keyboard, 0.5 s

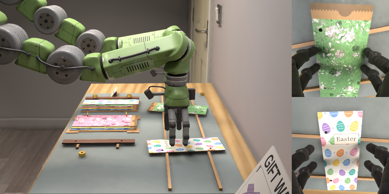R 83 428 1008, 0 100 0, -7 0 100, 95, tips 18 -55 147, 18 55 147, -18 55 147, -18 -56 147. L 102 454 1350, 0 100 0, 24 0 97, 82, tips 18 49 147, 18 -48 147, -18 -48 147, -18 49 147. Base. Camera 1289, 0 30 95, 100 1 0

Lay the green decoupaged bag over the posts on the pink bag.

L> x20 thumb 0 -12 0 index 0 18 -1 middle 0 18 -1 ring 0 -17 -1
